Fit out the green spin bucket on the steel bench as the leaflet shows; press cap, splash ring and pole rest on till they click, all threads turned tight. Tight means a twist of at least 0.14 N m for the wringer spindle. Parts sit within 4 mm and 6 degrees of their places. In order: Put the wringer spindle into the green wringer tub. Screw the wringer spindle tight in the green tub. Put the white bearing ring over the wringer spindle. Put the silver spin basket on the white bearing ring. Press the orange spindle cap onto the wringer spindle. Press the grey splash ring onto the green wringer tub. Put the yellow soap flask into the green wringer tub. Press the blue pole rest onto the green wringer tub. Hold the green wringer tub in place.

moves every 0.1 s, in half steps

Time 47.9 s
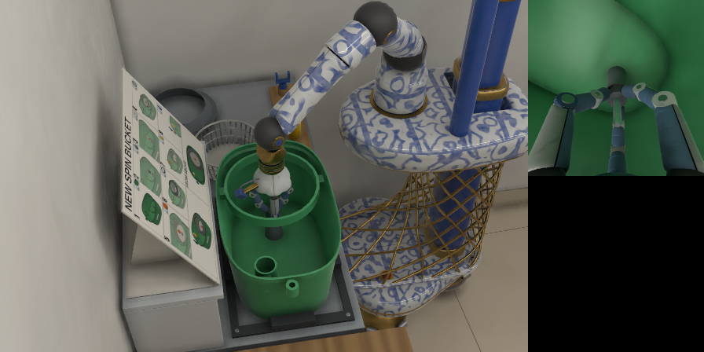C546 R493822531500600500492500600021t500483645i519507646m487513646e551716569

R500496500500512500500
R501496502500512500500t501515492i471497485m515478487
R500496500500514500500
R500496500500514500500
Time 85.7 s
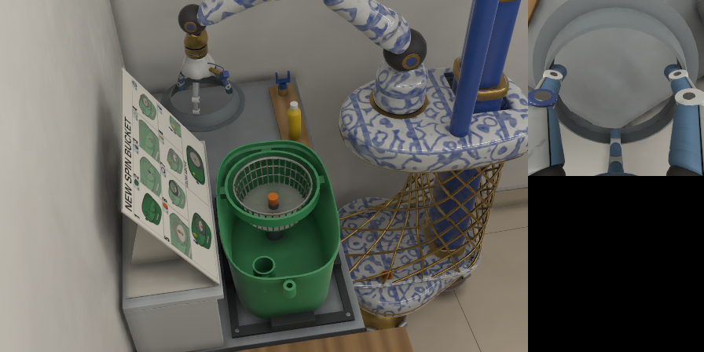C546 R447805619499600500408499460142t500420647i569539648m431539648e522714615

R559436431t500491495m491507495
R559436431t500490495i509508495m491508495
R560436428m490508494
R560440426i510508494
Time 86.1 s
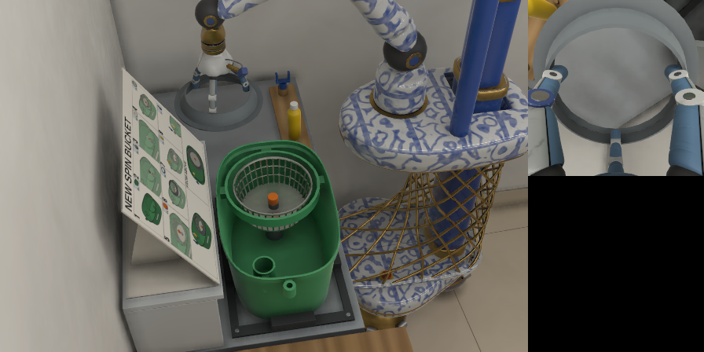C546 R460791604499600500408499460142t500421647i569539648m431539648e536703610

R560444423i510508494m490509494
R556452416t500490496m489509494
R551460410i511509493
R547466403m489509493
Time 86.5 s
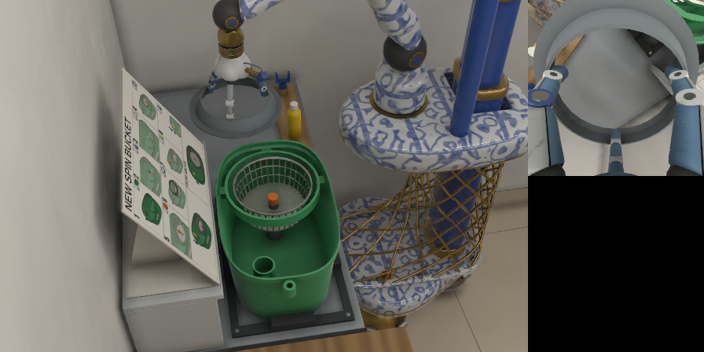C546 R472782586499600501408499460142t500422647i569540647m430540648e547698608

R543470401499500498500t500491496i512509493m489509493
R541472399
R540474398i513509493
R540478398t500490497m488508493
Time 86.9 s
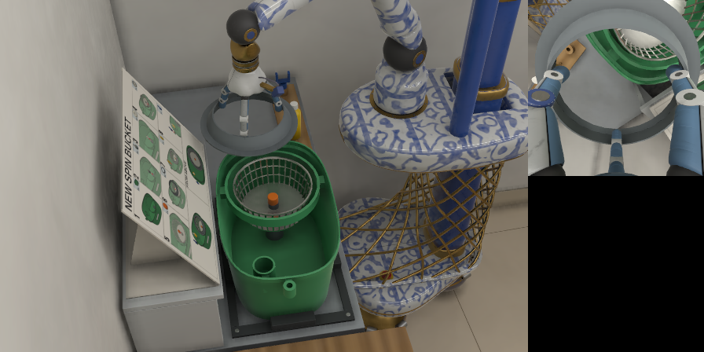C546 R481776563499600501408500460142t500423648i570541647m431541647e551697603

R539486399m487508492
R539498399
R539510399m486507492
R533528405t500490496
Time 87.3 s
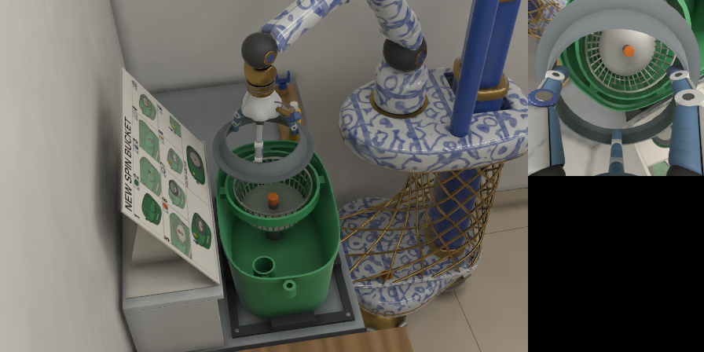C546 R490777541500600501408500460142t500423648i570542647m431541647e551700595

R527544417i512507493
R518548446t500490495i513507492m486507492
R510542473t500489495
R503524490i513506492m485507492
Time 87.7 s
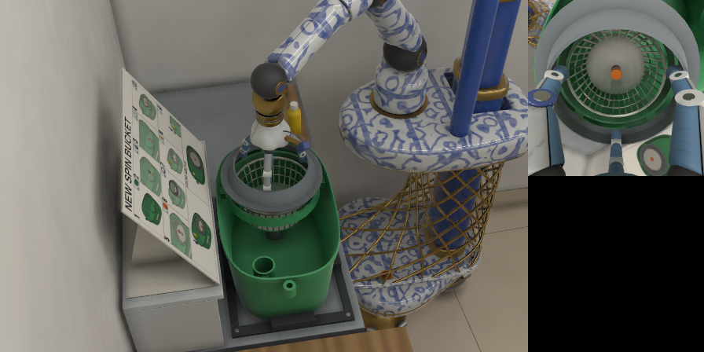C546 R493786531500600501408500460142t500423648i569541647m430541647e549704587

Rt500488495m485508491
Ri515507491
R501498502
hold
Ri516508491
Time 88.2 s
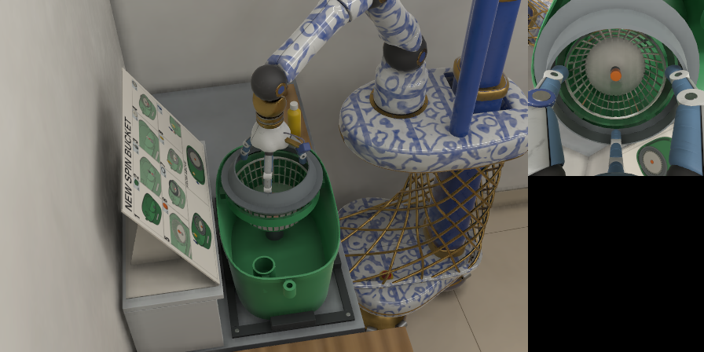C546 R493786531500600500408500460142t500422648i569540647m431540647e549704587

R500508503i517508491
R501520504499500498500m484509490
R500524503m483509490e503502493
R500522503t500489496i517509491
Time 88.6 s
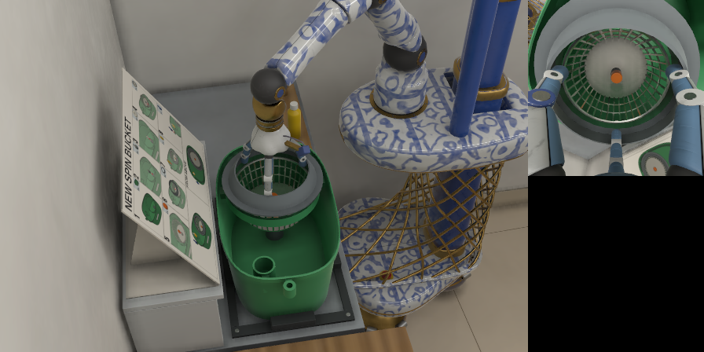C546 R493790531500600500408500460142t500422648i570540647m431540647e549704586

R500520500i517509490m482509490
R500516500
R500516500m481509489
R501518502
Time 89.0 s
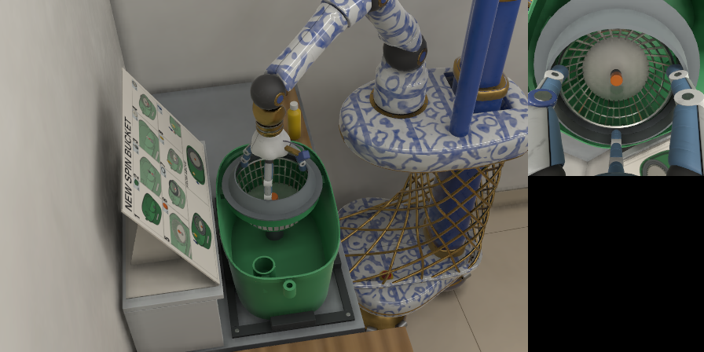C546 R493793531500600500408500460142t500422648i570541647m430541647e549705585

R501522502t500490495
R501528502t500490495i516508489
R501528502t500489495
hold
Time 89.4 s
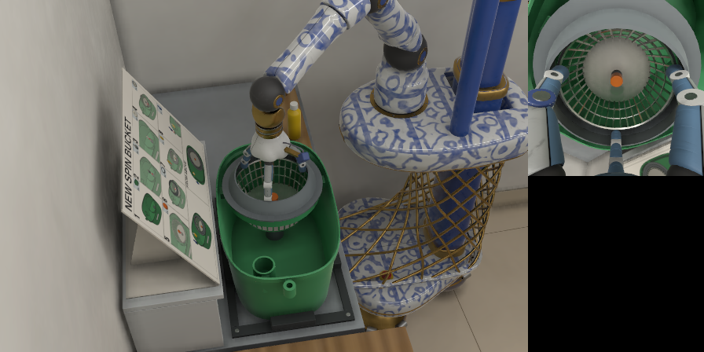C546 R493794531501600501408501460142t500422648i569540647m429541647e548706584

hold
R501520502i518509490m482509489
R501512502i519509489
R501504502
R501498502i519509489
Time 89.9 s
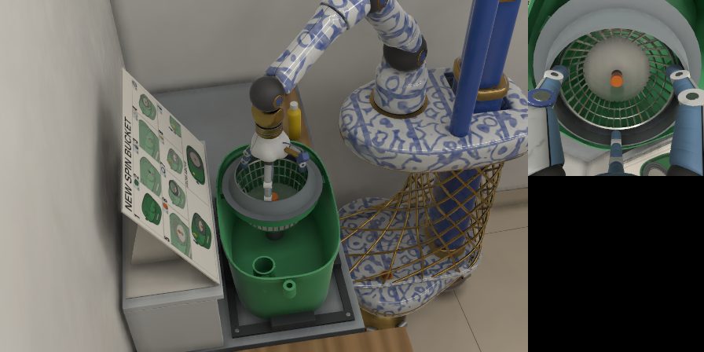C546 R493794531501600501408501460142t500422648i569540647m429541647e548706585

hold
Ri520509489
hold
Rm482508488
hold
Ri519509488
Rm480509488
hold
R501496502
Rm479510488
R501494502
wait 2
Ri520509487
Rm480510487
hold
Ri521509487
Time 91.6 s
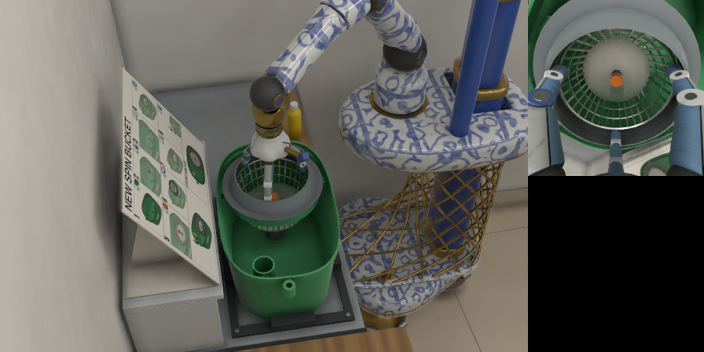C546 R493794531501600501408501460142t500422648i569540647m429541647e548706585

hold
Ri522510487
Rt500497498i510504494m491504494
R501496502t500505499i497497499m504498499
Rt500510499i491495499m509495499
Ri491494500m510494500
Rt500505502i489494503m511494503
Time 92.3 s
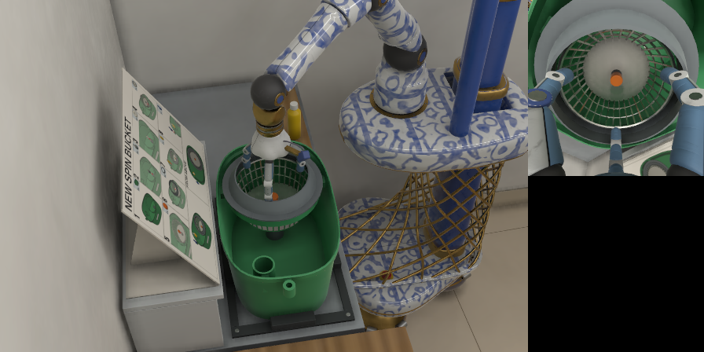C546 R493793531500600500408500460125t500431647i562536647m438536647e549705585

R500502500t500523502i468482502m532481502
Rt500497499i499500499m501499499
Rt500495498
Rt500490497i515508497
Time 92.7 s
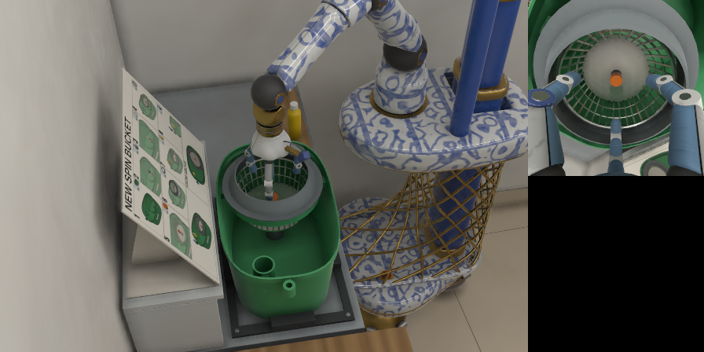C546 R493793531500600500408500460106t500435648i551530648m449529648e549705585

R500498500t500498499
R500482500
R501462502t500508500i498499500m502499500
R504440517500494500500t500514500i492496500m508496500
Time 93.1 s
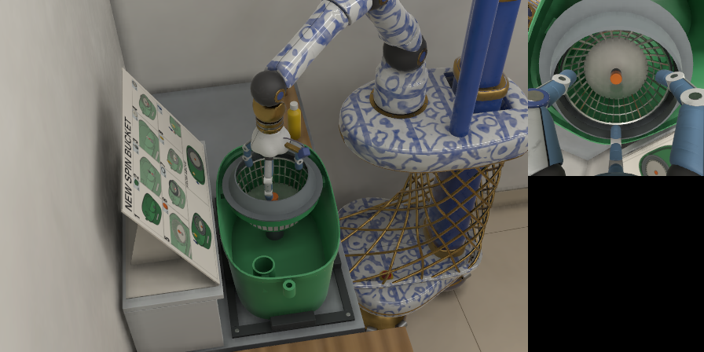C546 R494790531500600500408500460116t500434647i558533646m443533646e549704586

R508426531500486500500t500513500i489494500m511494500
R513436560500482500500i489494500m511494500
R517456583500480500500i489494500m511494500
R519480597500478500500t500502500i489494500m511494500
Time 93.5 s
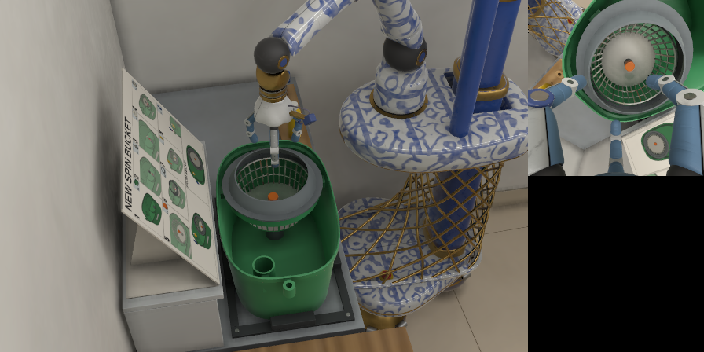C546 R496776543500600499414499449089t500447647i545526646m455526646e556697597

R517498600503478500500t500504500i489494500m511494500
R516512602503478500500t500507500i490494500m510494500
R516520602502478499500t500509500i491495500m509495500
R517524600502478499500t500512500i496497500m504497500
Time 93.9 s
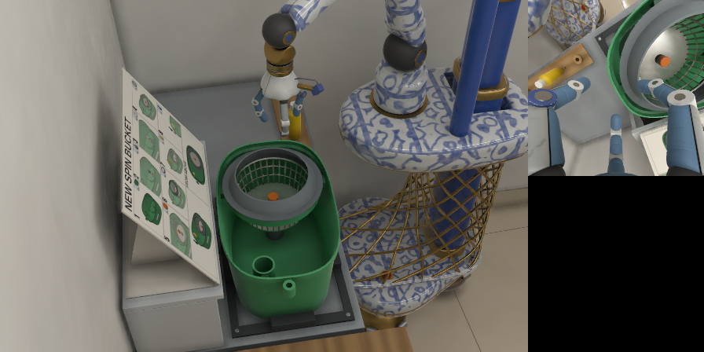C546 R500778565500600499424499435066t500454647i533520647m467519646e564692610

R516526599502478499500t500512500i497498500m503498500
R516528599503478500500t500508498i488493497m511493497
R516530599503478500500t500501500i499499500m501499500
R515532597503478500500t500505499i495497499m505497499
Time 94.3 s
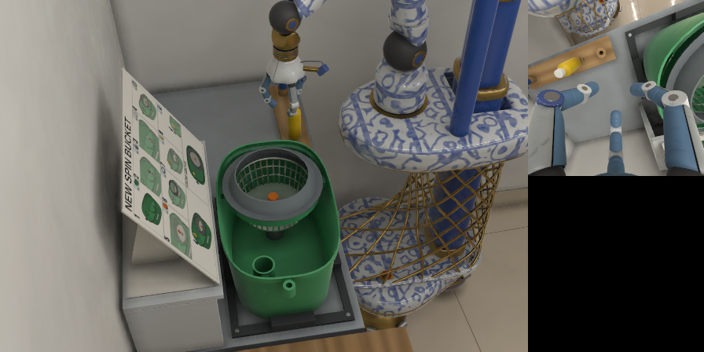C546 R504784587500600499436499423047t500465646i526515645m474515645e572690619

R514534596502478499500t500501501i504503501m496503501
R514538596502478499500i503502501m497502501
R514542593503478500500
R514548586503478500500
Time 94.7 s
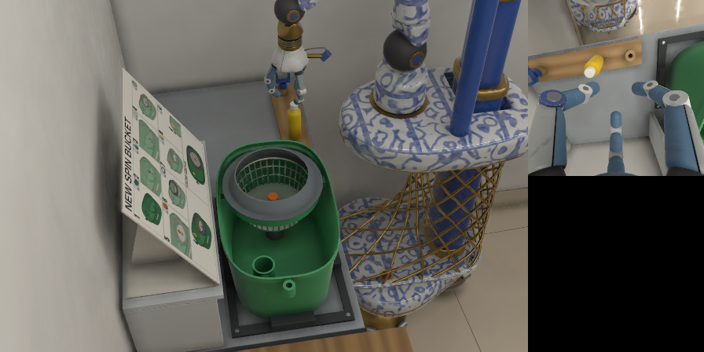C546 R507793608500600499450499413052t500466647i529517647m471517646e576689623

R512554572503480500500
R508550549503484500500
R504540527503488500500
R501524512
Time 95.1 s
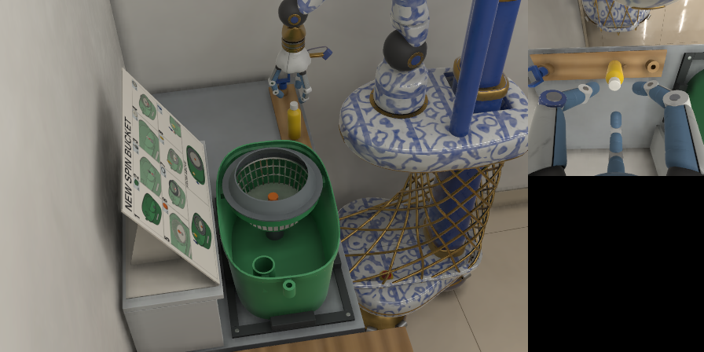C546 R509804619500600500462500408053t500466647i530517647m470517647e572689623

R500508503500498500500
hold
hold
R502518499
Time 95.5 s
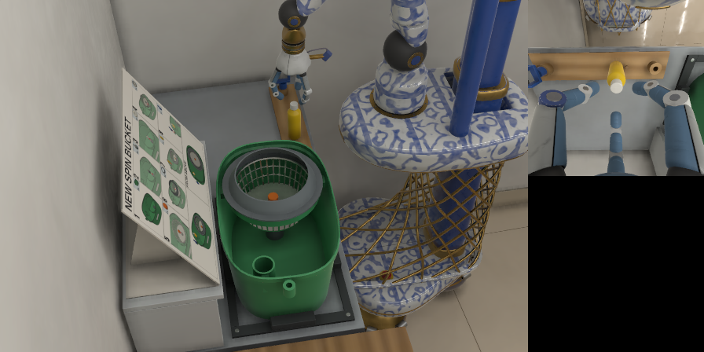C546 R509805620500600500463500407053t500466647i530517647m470517647e571690622

R504540499
R503556500
R501562502
R501552502
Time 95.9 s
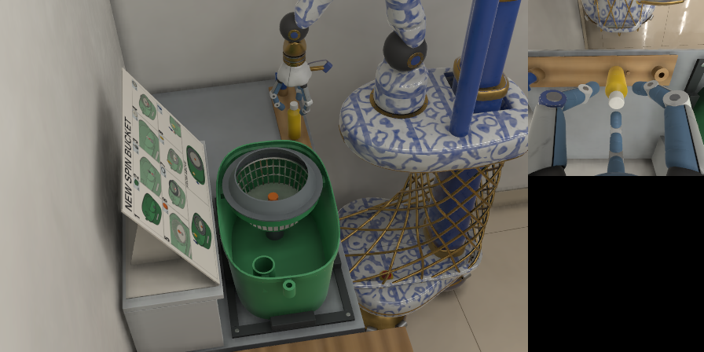C546 R509816620500600500462500407053t500466647i530517647m470517647e562691619

R500538500t500503500i497498500m502499500
R500522500t500509500i493496500m507496500
R500510500t500504500i498499500m502499500
Rt500511496i487492495m514492495
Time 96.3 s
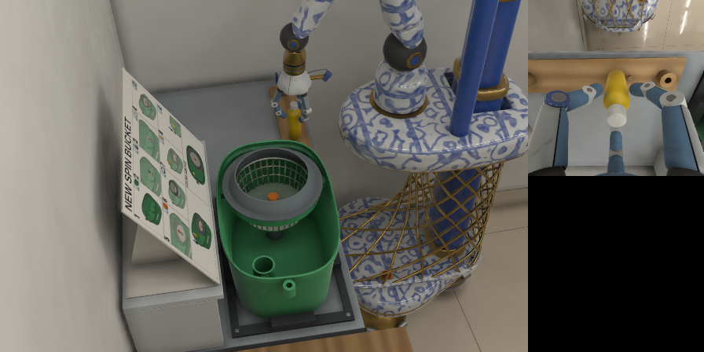C546 R509822620500600500463500407042t500472647i525515647m474515647e557693617

Rt500502500i498499500m502499500
R500500500t500504501i497498501m503498501
Rt500507498i490494496m510494496
R500498500t500521490i473484484m527484484
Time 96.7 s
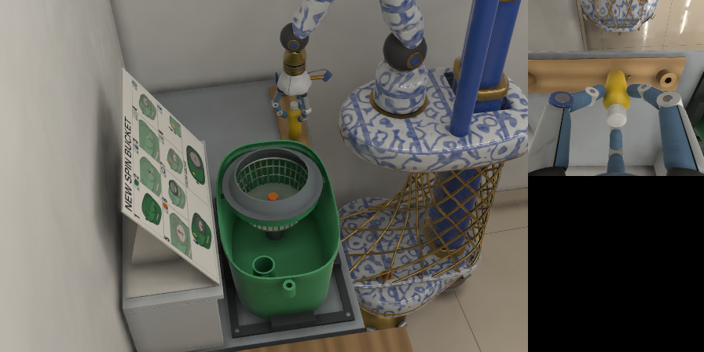C546 R509822620500600500463500407034t500476646i522512646m478513646e557693617

R500484500t500523487i471483480m530483480
R499466496t500521489i473485483m527484483
R493450480i472485482m528484482
R486440463t500524487i469483479m531482479
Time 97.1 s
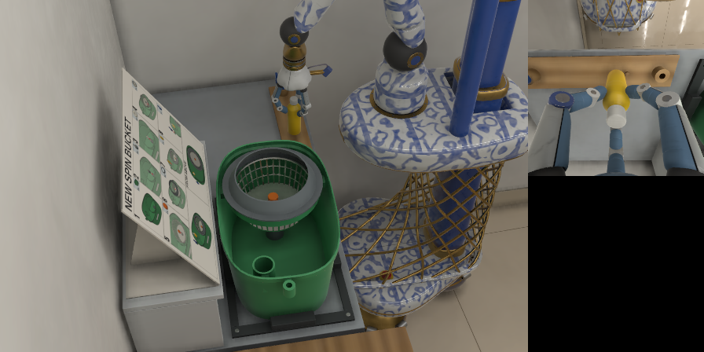C546 R509815618500600500463500407031t500477645i520511645m479512645e562691619

R481432445t500527484i465481474m535480474
R476426436t500530481i462479469m538478469
R476426431
R473426428t500530481m539477468
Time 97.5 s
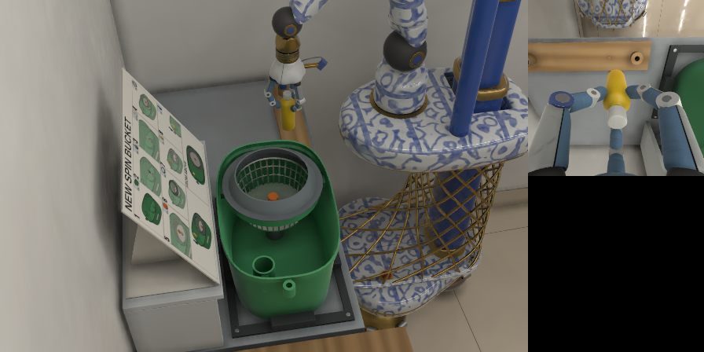C546 R504800605500600500462500407030t500478644i520512645m479513645e569690619

R473426428i461478468m539476467
R473428428i461478467
R473430428
R472430426
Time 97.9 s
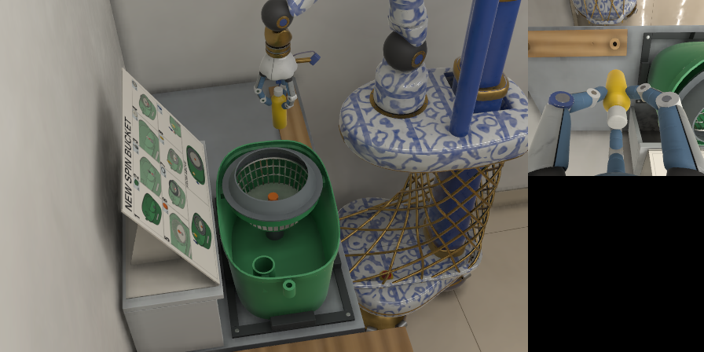C546 R498784589500600501462500407030t500478644i520512645m479512645e568690617

R473432424
R473436424
R472440419
R471446415e466516453
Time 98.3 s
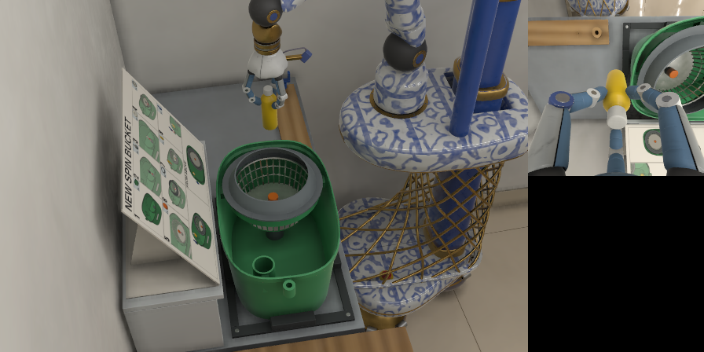C546 R492769572500600501462501407030t500478644i520512645m479512645e562692610

R472458409
R475470403
R474484401
R475494400
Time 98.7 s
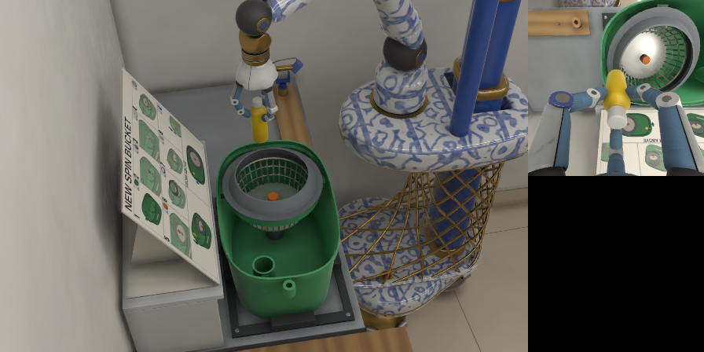C546 R486762551500600501462501407030t500478644i520512645m479512645e553698597

R477498401
R477500409
R482502427
R487502450
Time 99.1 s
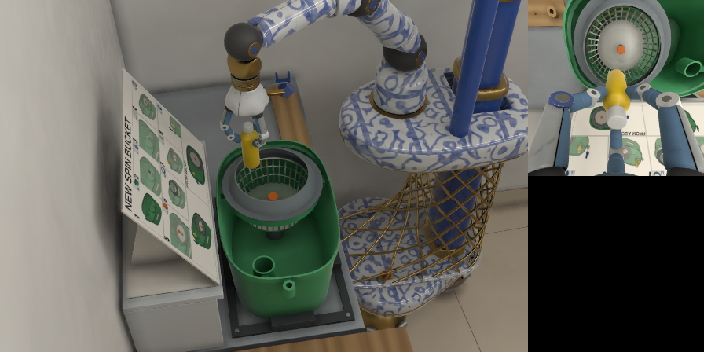C546 R482762531500600501462501407030t500478644i520512645m479512645e543709584

R494500477
hold
hold
hold
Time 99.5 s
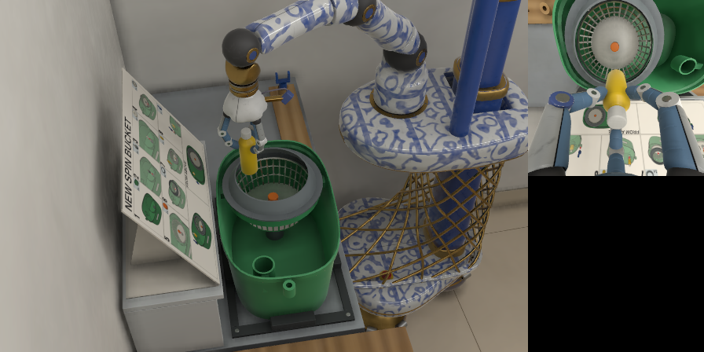C546 R481763528500600500462500407030t500478644i520512645m479512645e541711582

R500498500
B500504500
B500512500
Rm540477466 B500520500
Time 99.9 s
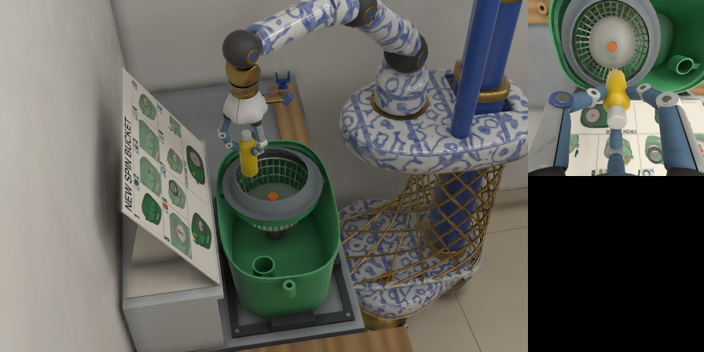C546 R481762525500600500462500407030t500478644i520512645m479512645e541711580

B500528500
B500534499
B500539499
B499543500
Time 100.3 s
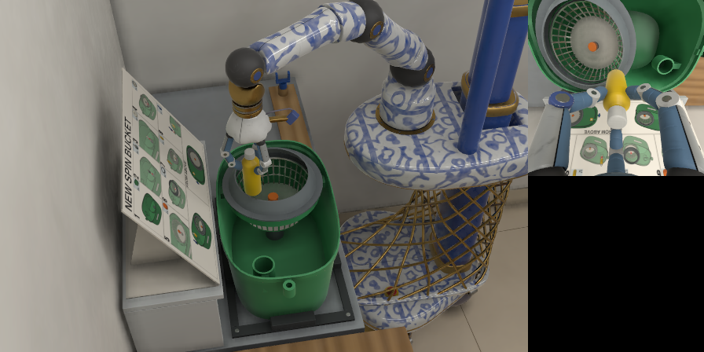C546 R483762510500600500462500407030t500478644i520512645m479513645e543711566

B499545500
B500546500
B500545499
B500543499
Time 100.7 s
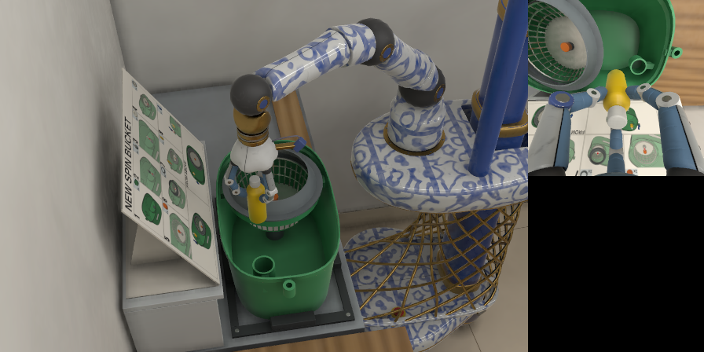C546 R486763490500600500462500408030t500478644i520512645m479513645e546711546

B500539500
B500534500
B500527500
B500520500
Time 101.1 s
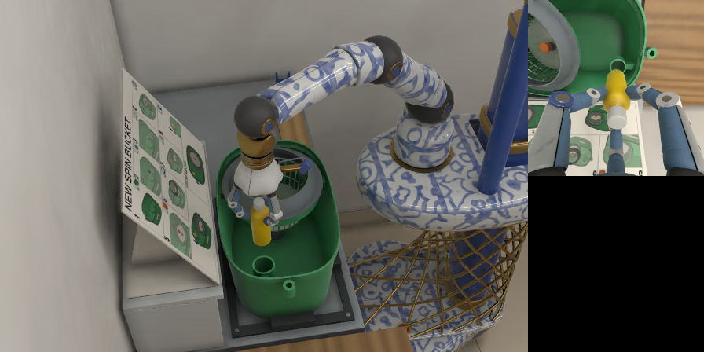C546 R488762476500600500462500407030t500478644i520512645m479513645e548711531

B499512500
hold
hold
hold
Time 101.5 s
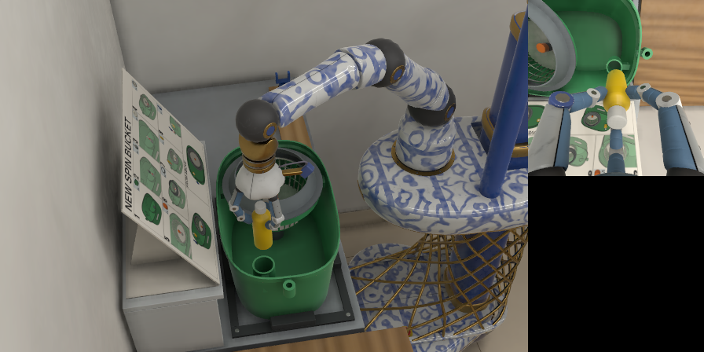C546 R489762475500600500462500408030t500478644i520512645m479513645e549711528

hold
hold
hold
R501518504498500501500
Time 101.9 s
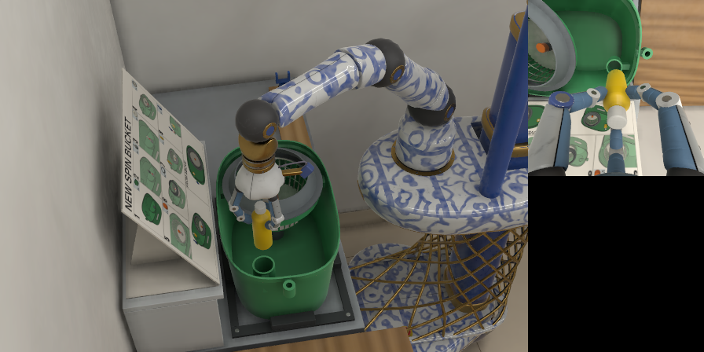C546 R488763475499600500462500407030t500478644i520512645m479513645e549711528

R500538507
R499550508498500501500
R497558507498500501500
R498558504
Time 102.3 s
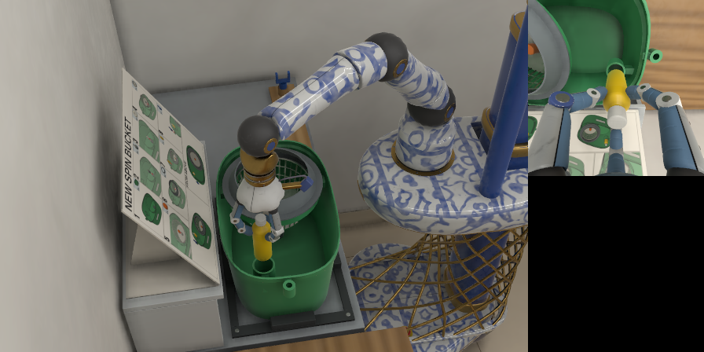C546 R488775476499600499462499407030t500478644i520512645m479513645e551709530

R500552503500500503500
R500540500
R502526499
R500522500
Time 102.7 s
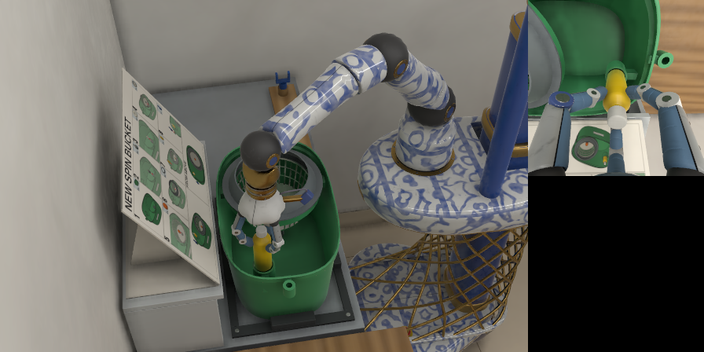C546 R488783476498600499462498407030t500478644i520512645m479513645e551709530

R500522500
R501530502
R501540502t500523488i468483478m533481477
R500538500t500508497i488494495m513492495
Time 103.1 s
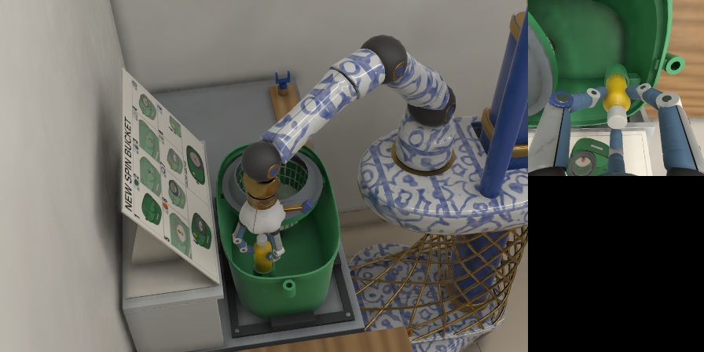C546 R488791476498600499462498407031t500478645i520512645m479513645e550710529

R500528500t500499500i500500501m500500501
R500514500t500499500i501500500m499501500
Rt500499499i501501499m499501499
Rt500499499i501501499m499501499
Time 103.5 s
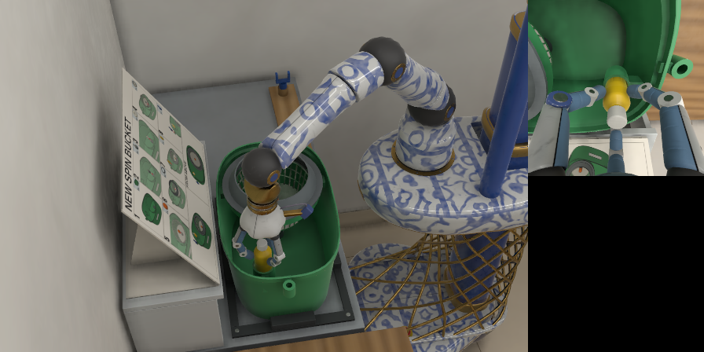C546 R488794476498600499462498407036t500475645i522513645m477514646e549711528

Rt500495500i504503500m496502500
Rt500492501i506504501m495503500
Rt500493502m496502501
R500484500i504501501
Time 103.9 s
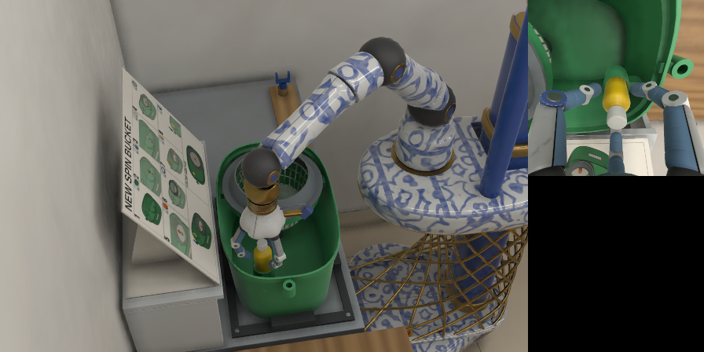C546 R488793476498600499462498407048t500468646i527516646m472516646e549711528

R501462502
R502442513499502498500
R503426532499504498500
R504432561500506500500
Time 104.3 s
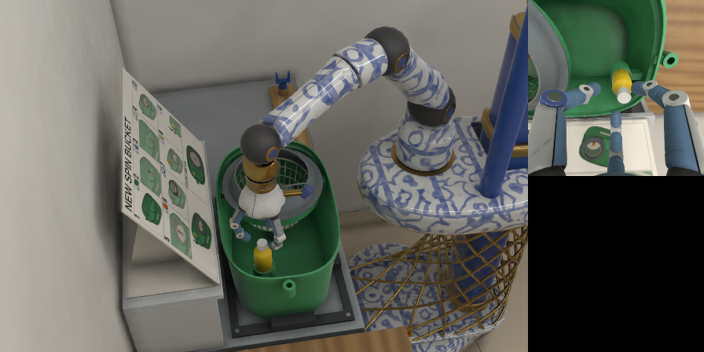C546 R489780481498600498460497408050t500467646i529516646m472516646e552707532

R508454587502508499500i500501500
R509472602502508499500
R509484606502508499500
R509494609502508499500
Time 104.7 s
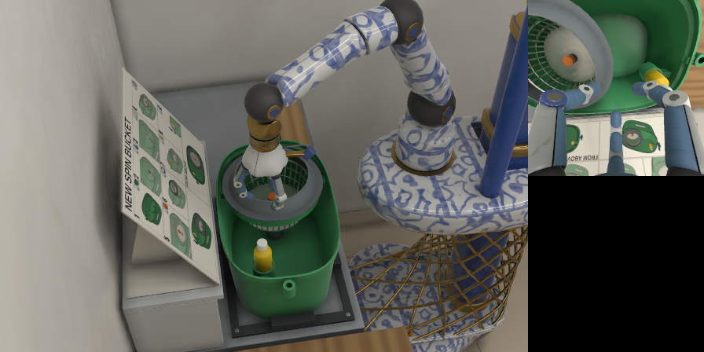C546 R491775503498600498455498411050t500467646i529517646m472516646e559698545

R508500607502508499500
R508504607502508499500
R509506609502508499500
R510508608502508499500
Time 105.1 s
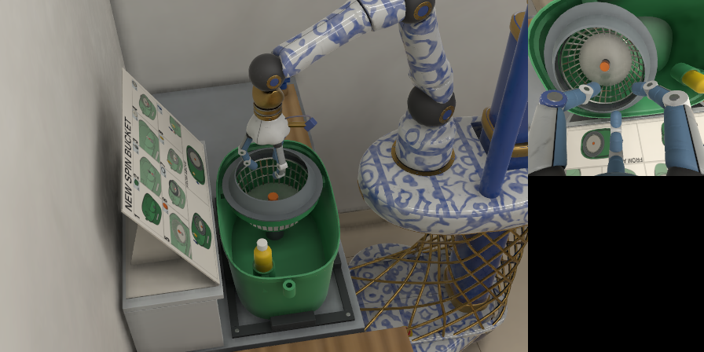C546 R492776527498600498449498414050t500467646i529517646m472516646e566693556

R509510606502508499500
R508512607502508499500
R508514607502508499500
R506518606502508499500
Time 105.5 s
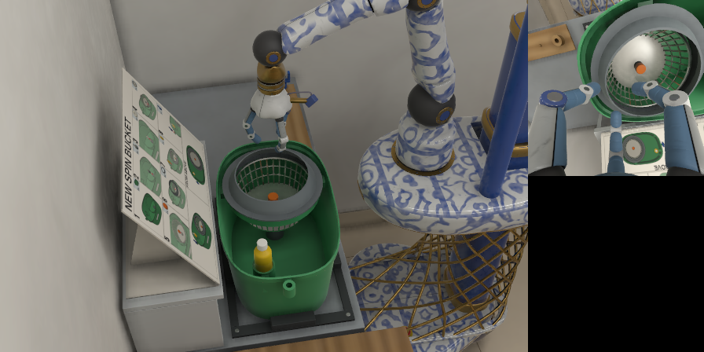C546 R494779550499600498444498417050t500467646i529517646m472516646e571691563

R506522606502508499500
R508524605502508499500
R508526605503508500500
R505528604503508500500
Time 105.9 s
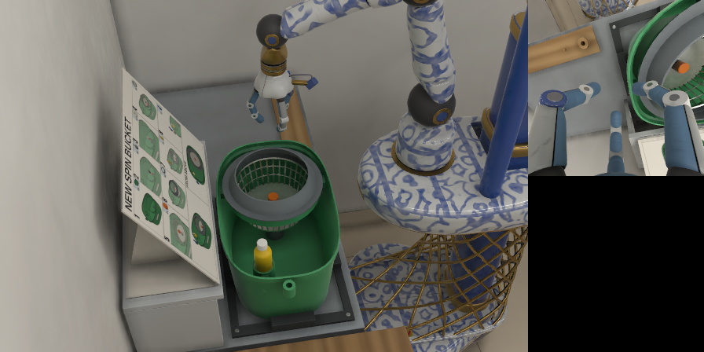C546 R496784574499600499439498420050t500467646i529517646m472516646e572691567

R505528604502508499500
R505528604502508499500
R508528605502508499500
R508528605503508500500e464510508
